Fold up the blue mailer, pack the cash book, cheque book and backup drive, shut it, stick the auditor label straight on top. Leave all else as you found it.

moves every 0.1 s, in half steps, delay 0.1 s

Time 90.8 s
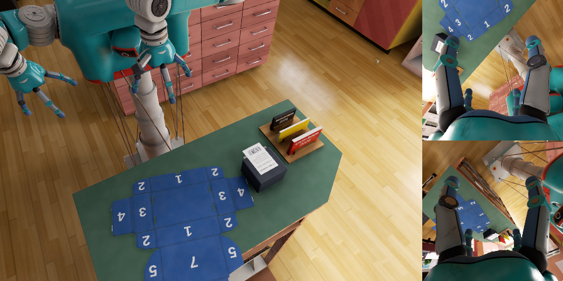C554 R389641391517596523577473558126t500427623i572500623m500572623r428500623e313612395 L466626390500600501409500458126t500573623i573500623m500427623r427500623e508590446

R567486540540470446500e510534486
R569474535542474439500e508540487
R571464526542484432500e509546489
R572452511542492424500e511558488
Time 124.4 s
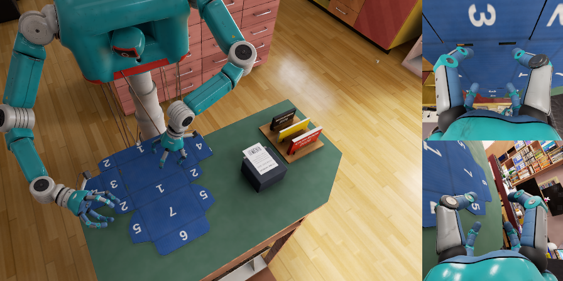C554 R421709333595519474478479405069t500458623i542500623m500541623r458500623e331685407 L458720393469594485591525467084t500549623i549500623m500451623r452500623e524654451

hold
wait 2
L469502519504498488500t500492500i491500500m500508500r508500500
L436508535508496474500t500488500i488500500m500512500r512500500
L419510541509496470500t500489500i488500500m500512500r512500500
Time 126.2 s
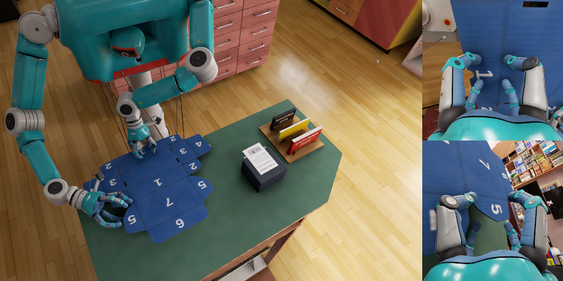C554 R431713335596518478482479404069t500458623i542500623m500541623r458500623e341687406 L434730406514596474595480476056t500534623i535500623m500465623r465500623e491653440

R541496507499478492500
R541494507499478490500 Lt500502500
R538494506499480490500
R525496504 Lr500500501
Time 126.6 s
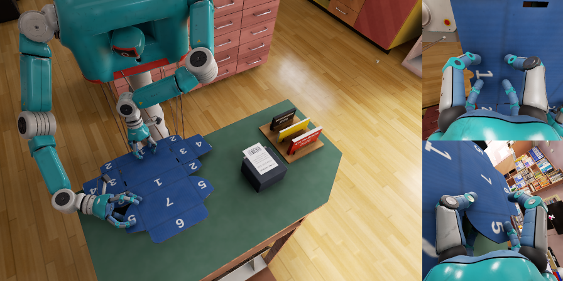C554 R441712337599511493496480402069t500458623i542500623m500541623r458500623e353685401 L434730406514596474595480476057t500535623i535500623m500465623r465500623e491653440

R510498503499496498500
R499498503
Lt500499500i500500499
hold
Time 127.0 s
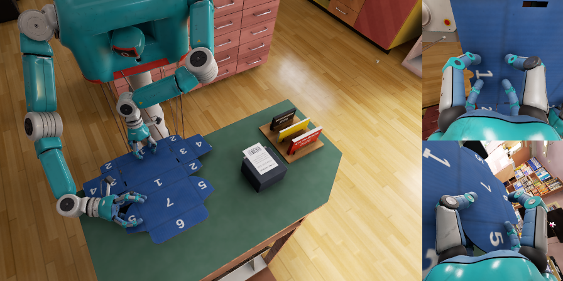C554 R444712337600508499501479402069t500458623i542500623m500541623r458500623e359683399 L434730406514596474595480476058t500536623i535500623m500465623r465500623e491653440

hold
hold
R499498503 Lr499500500
Li500500501
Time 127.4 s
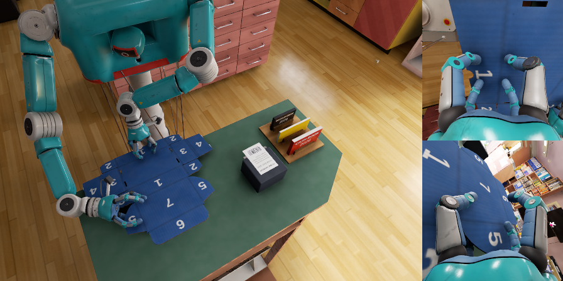C554 R444712337600508499501479402069t500458623i542500623m500541623r458500623e359683399 L434730406514596474595480475057t500535623i535500622m500465623r466500623e491653440

hold
hold
Lt500499500
hold
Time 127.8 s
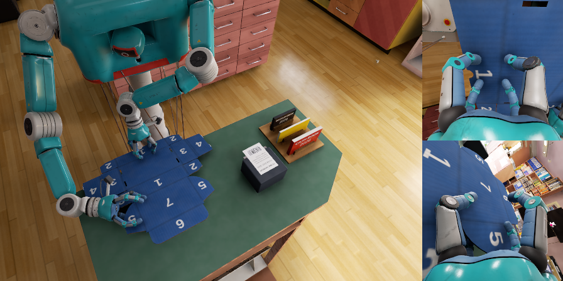C554 R444712338600508499501479402069t500458623i542500623m500541623r458500623e359684399 L434730406514596474595480475057t500535623i534500623m500465623r466500623e491653440

L501498502503500501500
L503492503512500504500
L504482505520500510500i501500500
L503472503526500514500
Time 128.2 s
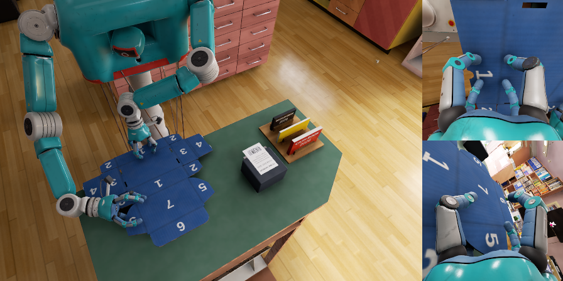C554 R444712337600508499500479402069t500458623i542500623m500541623r458500623e359684399 L434729407512597480595483474056t500534623i534500623m500465623r465500623e492653440

L507468491527500516500
L524474458518500511500r501500500
L536482428511500507500
L544486413508500506500
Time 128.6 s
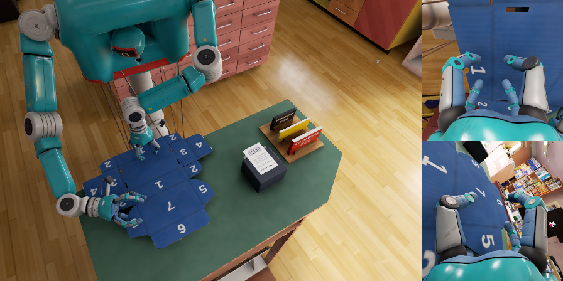C554 R444712337600508499500479402069t500458623i542500623m500541623r458500623e359684399 L438724401503600496596496473056t500534623i535500623m500465623r465500623e496651440

L540492420508502504500
L524508454
Rr501500500 L508524487500500500500
L502526499
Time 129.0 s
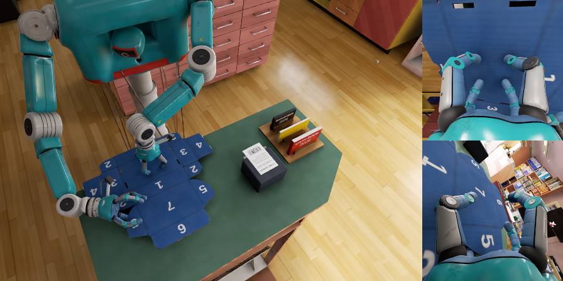C554 R444712337600508499500479402069t500458623i542500623m500541623r457500623e359684399 L444725387500600501596500472056t500534623i535500623m500465623r466500623e491651439

R498492505496496499500 L501522502
R493478515478482499500r503500500 Lt500501500
R488466527461466497500r504500500 Lr499500500
R482462534451460492500r505500500 Li499500501m500500501r499500501
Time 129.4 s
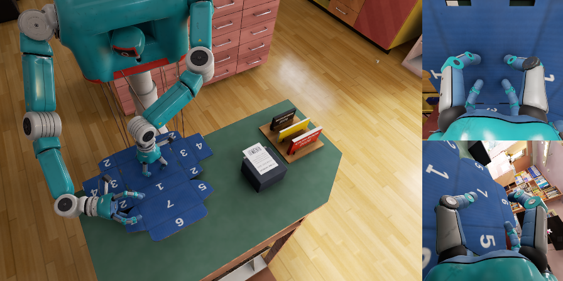C554 R443710340599508507509469405069t500458623i542500623m500541623r455500623e358683399 L444727387500600500596500472056t500534623i535500623m500465623r466500623e489652440

R479460537448460490500r506500500
R476464542447468493500r507500500e466490493 L499512504495500498500r498500501
R476468546443476494500e443502505 L500512506487500494500
R473474552443480494500r507500499 L498510507479500488500e514492497
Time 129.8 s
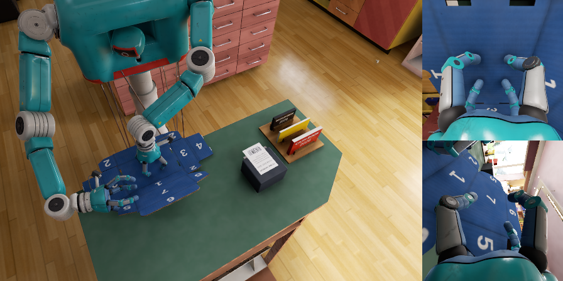C554 R438702349595510529528434430069t500458623i542500623m500541623r456500623e355679396 L444727387501600498596499472056t500534623i535500623m500465623r466500623e490652440

R472480554443480494500 L496510508473500484500r498500501
R470488555444482498500 L497512510468500481500
R470496555445486500500r506500500 L497514510468500481500
R472500554448490501500 L497516510468498481500i498500502r501500500
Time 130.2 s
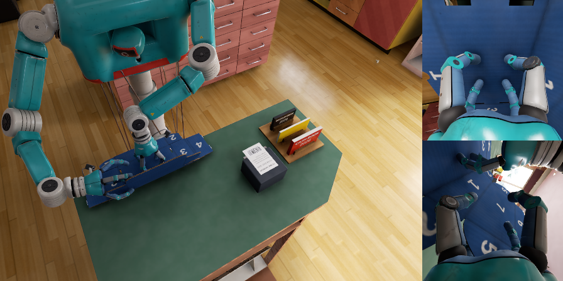C554 R432699360591522534533411468069t500458623i542500623m500541623r458500623e342681400 L444725388512597479595483474056t500535623i535500622m500466622r464500624e493649439

R470506555448492501500 L499518509466498482500
R472514554453496499500 L500518506466500482500m500499502
R473520552457500498500 L500520506466500482500m500498503
R477524548459500497500 L500520506467500484500i500500503
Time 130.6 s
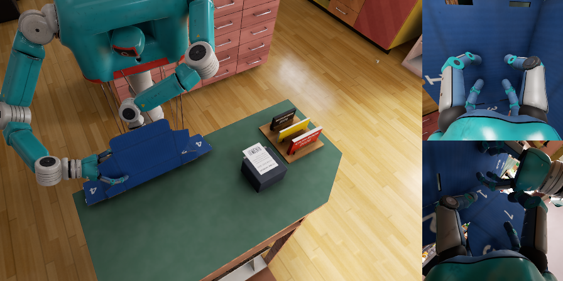C554 R425702372590534527534406505069t500458623i542500623m500541623r458500623e328683408 L443724390524588458592466480055t500535623i534500622m500467622r465500624e491647438

R479526543461500499500r506500499 L501520504471500485500
R481530538464500500500e460506543 L504522501482500489500i503500503m500495503
R488526527475500500500 Lm500493503e494524506
R508500497507500502500 L511522494501498502500i506500504m500491503
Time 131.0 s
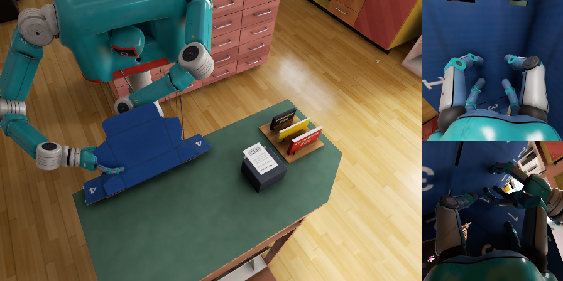C554 R420707380591538516532411531069t500458623i542500623m500541623r457500623e319686419 L441723391530578445588455485051t500535623i530500622m500471622r465500624e487648438

R528474465535500505500m500501500r508500499 L515520488511498507500i508500504m500490503e515522507
R538466445549500506500r508500499 L516522484522498514500i509500504m500489503
R539468436555500506500 L517522481531498517500i510500504m500488503
R540474431559504505500 L518522483534500518500i512500504m500487503
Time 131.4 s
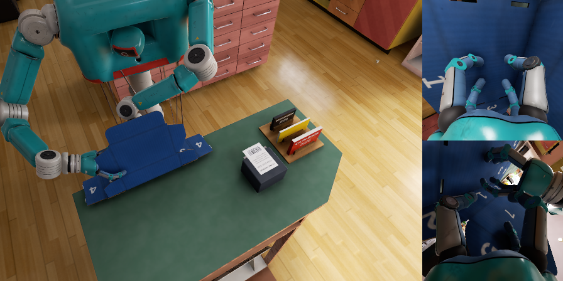C554 R425702373590534526533406509070t500458623i542500623m500541623r462500623e324685413 L442724391524587456592465481052t500535623i529500622m500470622r465500624e490650439

R536482428563506504500r501500500 L518520483534500518500i513500503m500486503
R534494427568510500500r499500500 L514520487534500520500i514500503m500485503
R530502428568516500500r498500501 L513520489534498520500i515500503m500486503
R521510431563520504500r497500501 L512520492531498517500m500486502
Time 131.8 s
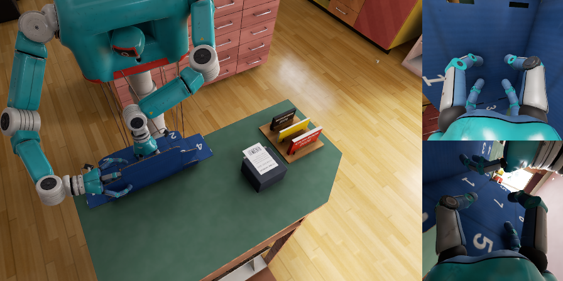C554 R432699359592519535533413462070t500458623i542500623m500542623r464500622e340682400 L443726388509598481595486473055t500535623i531500623m500467623r465500624e493651439

R505512435555520506500r497500501 L509520495528500514500i515500502m500487502
R474510443537514504500r497500500 L506520498518500509500
R446506449520508502500r497500500 L503516501508500504500i514500501
R425502450
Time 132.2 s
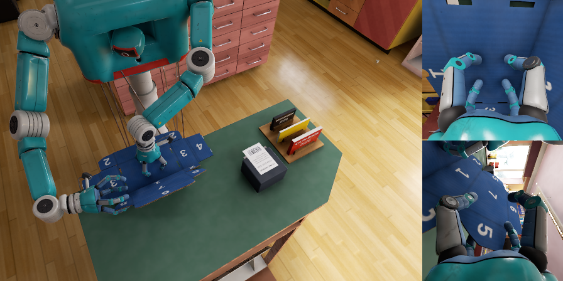C554 R430702345595510530529433432070t500458623i542500623m500542623r460500623e352678395 L444727387499600500596500472059t500535623i534500624m500463624r465500624e490653440

R425500454 L501514504499500498500i513500501m500491501
R452498472 Lm500492501
Lm500493501
Li509500501
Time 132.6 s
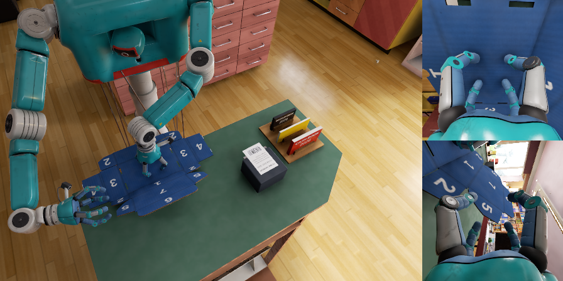C554 R418702338595510529528434430070t500458623i542500623m500542623r459500623e355671389 L444727387499600501596501472060t500535623i537500623m500462624r466500623e489653440

Lm500494501
Rt500501501m500500501 Li508500501m500495501r500500499
Rt500512503i498500503m500496502r504500502
R498498501t500531503i490500505m500493506r511500506 Li507500502m500496501
Rt500547496i481500507m500482507r517500507 Li506500502m500497501r499500500
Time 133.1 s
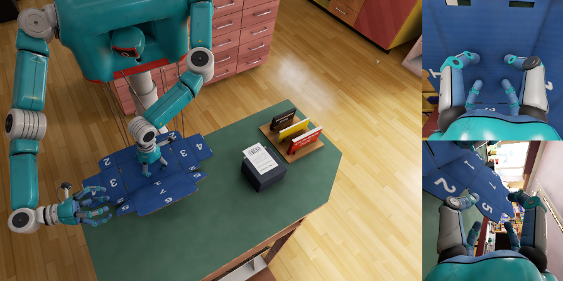C554 R418702338595510529528434430062t500465625i541500625m500540624r460500625e355670389 L444727387499600501596501472060t500535623i537500623m500462623r466500623e489653440

Rt500551486i480500505m500481505r521500505
Rt500536485 Li505500502m500498501r500500501
Ri492500500m500491500 Lm500499501
Rt500505496 Li504500502
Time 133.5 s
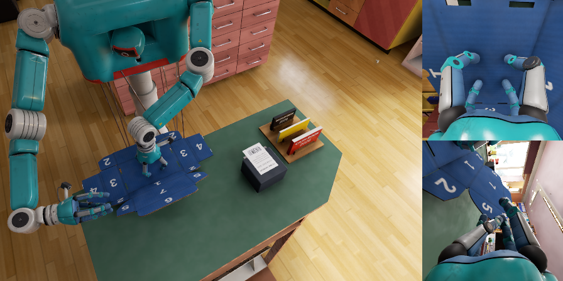C554 R418702338595510529528434430000t500518615i523500631m500524631r478500632e355671389 L444727387499600501596501472060t500535623i537500623m500462623r465500623e489653440

Rt500499500i496500497m500493496r505500496 Lm500500501
Rt500493504i494500486m500491486r505500487
Rt500485508i494500471m500494470r503500470 Li503500502m500501501
Rt500482509i502500465m500498464r494500466 Lm500502501
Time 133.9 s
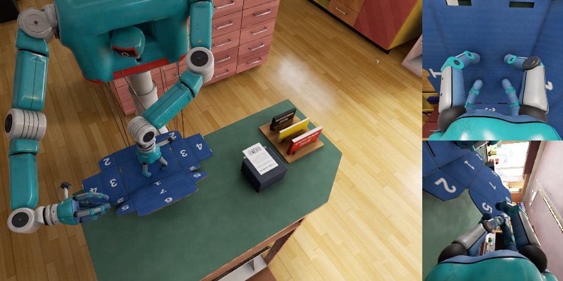C554 R418702338595510529528434430000t500517615i514500622m500521625r489500623e355671389 L444727387499600501596501472060t500535623i537500624m500462624r465500623e489653440

Ri506500477m500496472r492500477 Li502500501
Rt500493503m500500486r494500489 Lm500503501
Rt500498500i504500498m500503497r496500498 Li501500501m500503500
Ri503500497m500502497r497500497 Lm500504500
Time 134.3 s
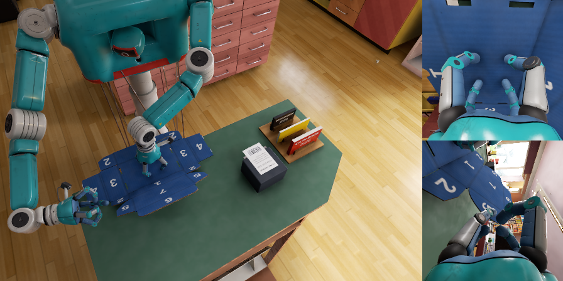C554 R418702338595510529528434430004t500501623i518500594m500518594r482500594e355671389 L444727387499600501596501472059t500535623i537500624m500463624r465500623e489653440

R496500501501500502500r498500497 Li500500501
R487502511501504508500 L499508504m500505500
R478502522498508513500e411532535 L499504504i499500500
R472500529499510515500 L499498504m500505499
R472498529499510515500 L501492504i499500500m500505499
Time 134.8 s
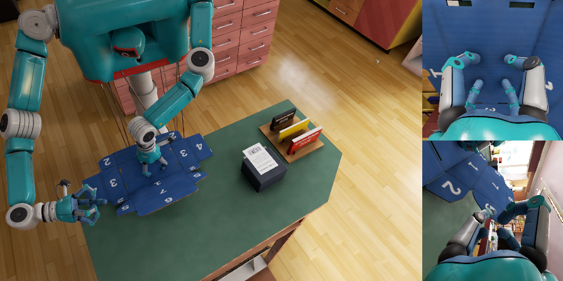C554 R416703340595516526530435430005t500500623i519500591m500519591r481500591e345674393 L444727387499600501596501472058t500535623i536500624m500464624r465500623e489653440

R476500527499510515500 L503488501i499500500m500502499
R474500528500510517500 L501484502m500499500
R462502538498516524500 L513488495i499500499m500498500
R448506556497522533500 L537494485500504500500m500498500
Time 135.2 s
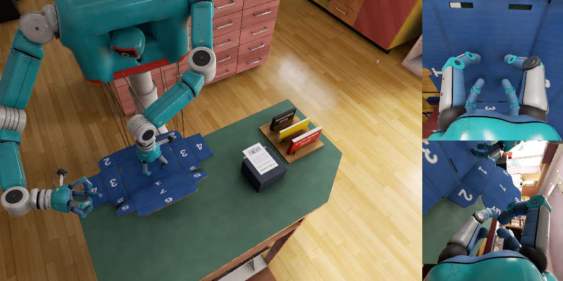C554 R410704345594528518532439427005t500500623i520500591m500519591r481500591e329676400 L444725387500600500596500472054t500535623i536500624m500468623r465500623e491652440

R445510574497524539500 L547500482
R467516594497524539500e398434548 L530510490500502500500m500499500
R488522606498522537500 L509518497
R497522602498520530500 L500520500
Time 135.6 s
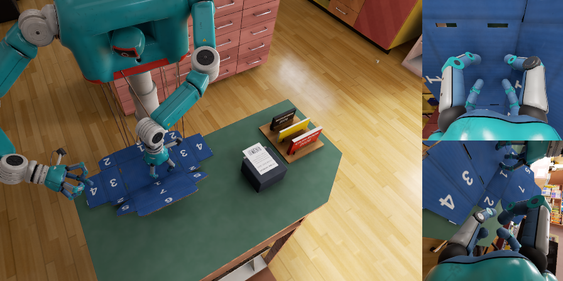C554 R400707359585553501535446423005t500500623i520500591m500519591r481500591e306667412 L452725384500600500596500470056t500535623i535500623m500466623r465500623e494652440

R498518592499518528500 L498518501
R502518586500516525500 L499522503r499500500
R510522585500516525500e497536527 Li499500501
R516524583498518526500e511582545 Lm500499501
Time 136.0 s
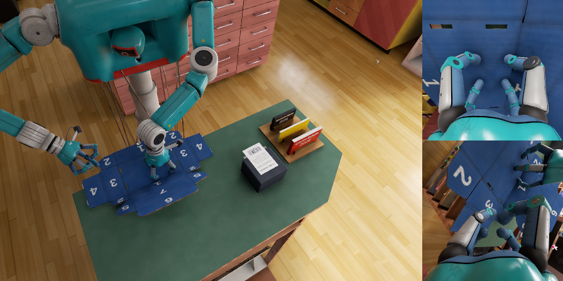C554 R399713380570570490535453419005t500500623i520500591m500519591r481500591e298655414 L452727384500600500595500470056t500535623i535500622m500466622r466500623e492653440

R530530581496518525500e535604541 Lt500498500i498500501m500502501r502500500
R549536580497516522500e562614532 Lt500495499i493500499m500507499r508500499
R562536587499514522500 Lt500492498i489500498m500511498r512500498
R560530589497514522500 Lr511500498
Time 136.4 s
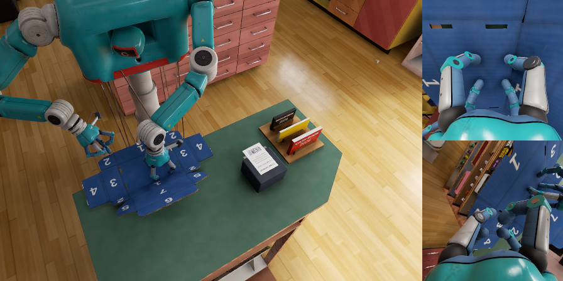C554 R405720399555581481533458415005t500500623i520500591m500519591r481500591e305676423 L452727384500600500595500470056t500535623i535500622m500466622r467500622e492653440

R545542563497510516500 Lt500493499i494500499m500507499r505500499
R525556523 Lt500496500i499500501m500501501r499500501
R516542486 Lt500498501i502500502m500497502r495500502
R522512465 Lt500499501i504500502m500496502r494500502
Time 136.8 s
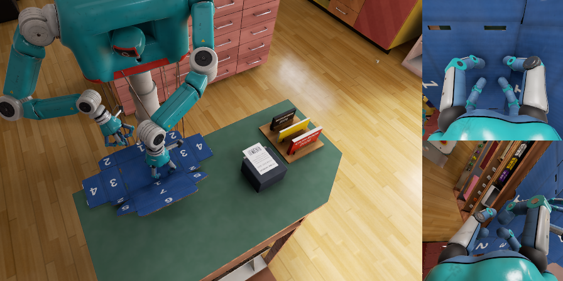C554 R415730412545586476531460414005t500500623i520500591m500519591r481500591e319692430 L452727384501600499596499470045t500532622i526500620m500474620r476500621e492653440

R520482466 Lt500500501i505500502m500495502r493500502
R510466480 Lm500494502
R507456485 Li506500502r493500502
R509454484 Lt500500501
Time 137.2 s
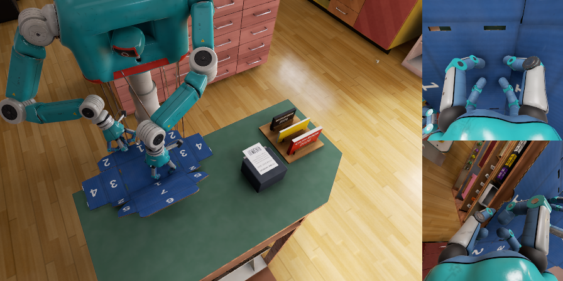C554 R418729407544587477531461413006t500500623i520500591m500519591r480500591e323693426 L452727383501600499596499471046t500533622i526500621m500474620r474500621e492653440

R512454479r501500500 Li507500502m500493502
R514456474t500503499r501500500e517486464
R519462468r501500500 Lt500501500
R519468464t500506497 Lr494500501
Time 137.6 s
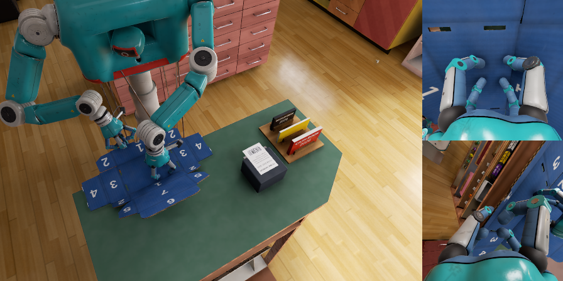C554 R420720404544587477531461413010t500495625i520500591m500519591r480500591e326691420 L452727383501600499596499471047t500533622i526500621m500473620r472500621e492653440

R520476461r501500500 Lt500501501
R524484458 Lr494500502
R523492456t500509495
R521500457t500509495
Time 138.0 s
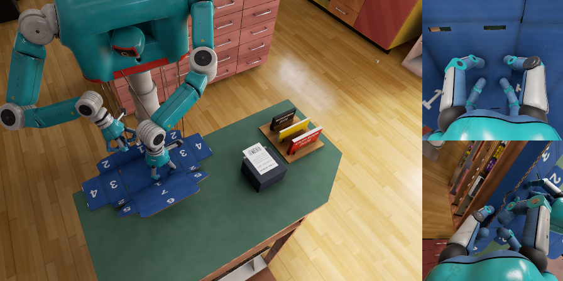C554 R424716397544587477531461413010t500495625i520500591m500519591r481500591e330689414 L452727383501600499596499470048t500533622i527500621m500473621r471500621e492653440

R519506462t500509495r499500500
R515510465t500509495
R513512470t500509495
R509510478t500508496
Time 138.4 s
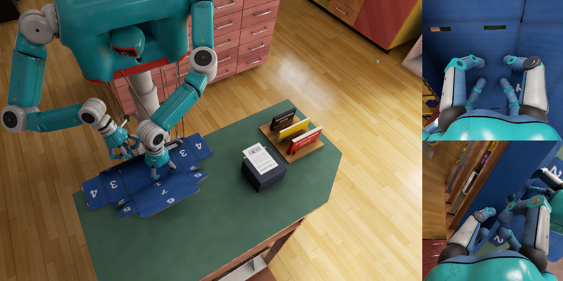C554 R428717390545587477531461413006t500500623i520500591m500519591r481500591e334689411 L452727383501600499596499470048t500533622i527500621m500472621r471500621e492653440

R501502491
R494492502t500503499
R488486515t500503498
R482484527
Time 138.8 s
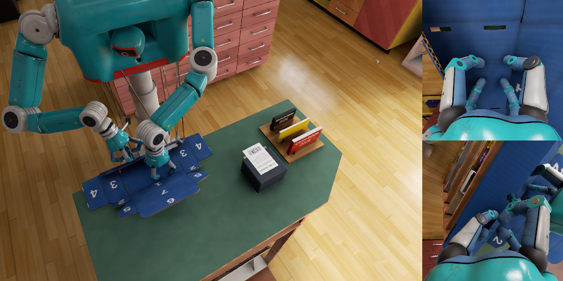C554 R428718389545586477531461413001t500505621i520500591m500519591r480500591e334689411 L452727383501600499596499470048t500533622i527500621m500472621r471500621e492653440

R476490536
R474496541t500501499
R472508541t500499501
R469518538500498500500t500498502
